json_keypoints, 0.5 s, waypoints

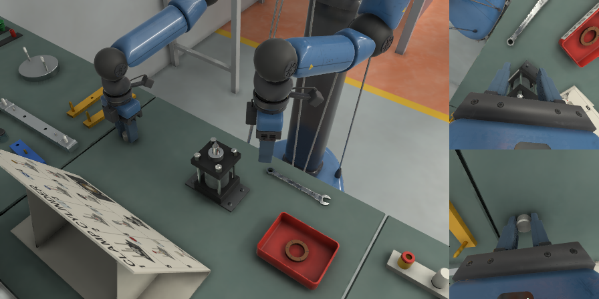R 554 -261 865, 3 0 -100, 0 100 0, 27. L 478 124 991, 1 0 -100, 85 53 0, 51. Base. Camera 977 389 1599, -54 -41 -74, -59 80 -1
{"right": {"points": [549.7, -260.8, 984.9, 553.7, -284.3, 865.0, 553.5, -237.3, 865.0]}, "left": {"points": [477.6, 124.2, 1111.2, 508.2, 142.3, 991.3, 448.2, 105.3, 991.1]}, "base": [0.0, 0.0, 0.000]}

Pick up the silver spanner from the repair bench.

{"right": {"points": [549.7, -260.6, 984.9, 553.8, -270.8, 864.9, 553.7, -250.4, 864.9]}, "left": {"points": [459.7, 150.1, 1072.3, 459.1, 185.6, 952.4, 461.5, 115.1, 952.3]}, "base": [0.1, 0.0, 0.000]}
